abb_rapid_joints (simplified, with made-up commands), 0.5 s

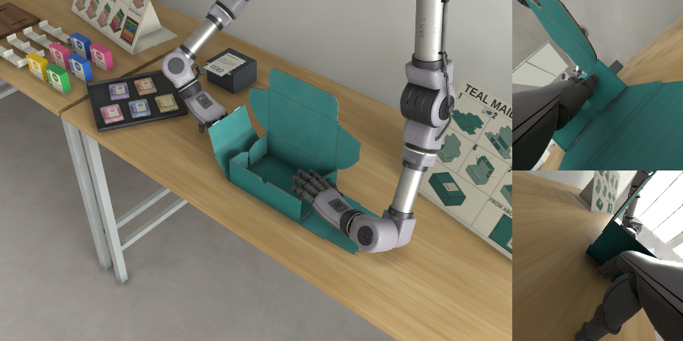R joints -22 23 78 -113 74 58, 190 -232 856, -1 7 -100, -15 99 8, 96, tips 15 -9 124, 26 102 126, 5 106 126, -16 105 122, -40 102 103. L joints -6 11 33 -98 88 19, 179 132 813, 1 -60 -80, 21 78 -59, 30, tips 56 -104 74, 30 -144 96, 5 -154 102, -20 -145 98, -44 -121 86. Torso joints 681. Base. Camera 1031 789 1915, -52 -53 -67, -72 70 0
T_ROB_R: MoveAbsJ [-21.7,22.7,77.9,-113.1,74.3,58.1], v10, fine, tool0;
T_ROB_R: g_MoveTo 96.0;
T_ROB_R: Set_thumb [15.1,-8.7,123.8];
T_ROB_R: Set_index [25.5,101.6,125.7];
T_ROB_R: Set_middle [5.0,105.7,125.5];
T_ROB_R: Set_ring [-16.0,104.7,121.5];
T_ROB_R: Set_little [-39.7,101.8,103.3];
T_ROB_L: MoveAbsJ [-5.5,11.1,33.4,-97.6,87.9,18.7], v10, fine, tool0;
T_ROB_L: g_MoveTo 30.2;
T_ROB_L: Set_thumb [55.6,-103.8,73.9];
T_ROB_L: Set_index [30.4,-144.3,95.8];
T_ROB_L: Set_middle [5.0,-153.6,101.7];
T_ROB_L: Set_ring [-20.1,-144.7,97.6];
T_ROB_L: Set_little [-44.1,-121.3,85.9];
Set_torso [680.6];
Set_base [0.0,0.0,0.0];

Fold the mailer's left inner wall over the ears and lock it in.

T_ROB_R: MoveAbsJ [-22.2,23.6,76.0,-104.7,77.2,54.8], v80, fine, tool0;
T_ROB_R: g_MoveTo 59.2;
T_ROB_R: Set_thumb [15.2,13.1,124.5];
T_ROB_R: Set_index [23.8,84.0,126.0];
T_ROB_R: Set_middle [5.0,86.0,125.6];
T_ROB_R: Set_ring [-14.2,85.5,121.5];
T_ROB_R: Set_little [-36.1,86.6,109.4];
T_ROB_L: MoveAbsJ [-5.9,10.7,32.2,-98.7,84.9,17.1], v20, fine, tool0;
T_ROB_L: g_MoveTo 15.4;
T_ROB_L: Set_thumb [56.3,-103.6,74.8];
T_ROB_L: Set_index [28.1,-128.5,111.3];
T_ROB_L: Set_middle [5.0,-153.1,101.2];
T_ROB_L: Set_ring [-20.3,-144.0,97.7];
T_ROB_L: Set_little [-41.9,-114.6,93.4];
Set_torso [679.1];
Set_base [0.0,0.1,0.0];
